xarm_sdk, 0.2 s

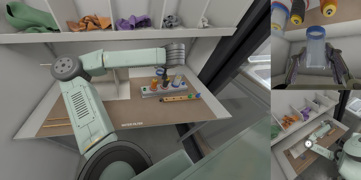R 614 -385 1001, 66 -42 -62, 54 84 0, 52. Base. Head -24 47. Camera 229 -32 1307, 62 -28 -73, -41 -91 0
arm.set_servo_cartesian([613.7, -384.5, 1001.3, -180.0, 51.5, 147.5])
arm.set_gripper_position(369)
base.move(0.0, 0.0, 0.0)
head.move(-24.1, 47.0)

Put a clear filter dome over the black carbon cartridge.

arm.set_servo_cartesian([580.8, -409.2, 1004.3, -180.0, 51.5, 145.5])
arm.set_gripper_position(330)
base.move(-0.2, -0.1, 0.0)
